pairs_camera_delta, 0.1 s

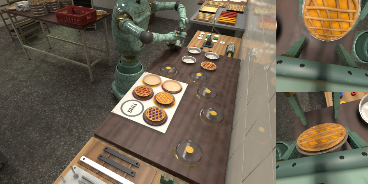R 338 -413 1610, 33 10 94, 90 28 -34, 105. L 369 -444 1660, -23 94 23, -90 -30 32, 82. Base. Camera 790, 0 -75 -66

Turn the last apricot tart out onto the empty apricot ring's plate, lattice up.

R: position x=+0 y=+0 z=+0 rotation rx=+0.0 ry=-0.1 rz=+0.1 grip=-5 | L: position x=+11 y=-22 z=+0 rotation rx=-0.4 ry=-5.7 rz=+2.2 grip=+3 | base forward=+0 left=+0 turn_left=+0.0
